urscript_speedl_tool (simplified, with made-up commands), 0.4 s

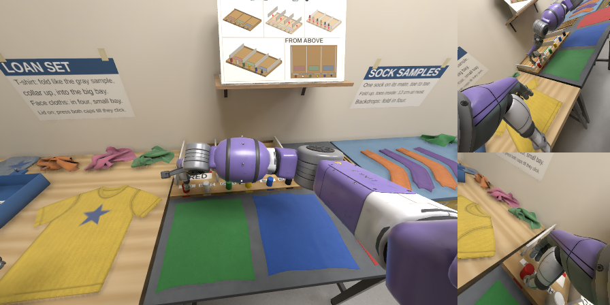R -165 426 397, -14 99 1, -43 -7 90, 39, tips 15 20 124, 23 74 125, 7 74 125, -10 40 66. L -407 293 40, 0 100 0, -38 0 -93, 96, tips 15 12 123, 21 -106 124, 4 -106 125, -13 -107 122. Base. Head -28 36. Camera 495, 0 59 81, 100 0 0

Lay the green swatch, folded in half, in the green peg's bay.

right: speedl(in_tool([0.004, 0.002, -0.037, 0.00, 0.00, 0.00]), a=5)
right: rq_move(152)
right: set_thumb([0.000, 0.000, 0.000])
right: set_index([0.000, 0.000, 0.000])
right: set_middle([0.000, 0.000, 0.000])
right: set_ring([0.000, 0.000, 0.000])
left: speedl(in_tool([0.000, 0.000, 0.000, 0.00, 0.00, 0.00]), a=5)
left: rq_move(0)
left: set_thumb([0.000, 0.000, 0.000])
left: set_index([0.000, 0.000, 0.000])
left: set_middle([0.000, 0.000, 0.000])
left: set_ring([0.000, 0.000, 0.000])
set_base([0.000, 0.000, 0.000])
set_head([0.00, 0.00])
